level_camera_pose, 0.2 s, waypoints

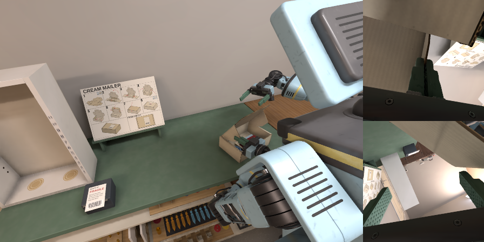R 330 484 825, -77 30 -57, 54 -17 -82, 108. L 237 618 686, -60 4 80, -80 5 -60, 2. Base. Camera 753, -5 58 81, 100 8 0
R582621456423530443554483418108 L559654421440504580420505440002 B500500500

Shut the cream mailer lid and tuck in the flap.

R584624453423530443553481418108 L559654421440503580420505440000
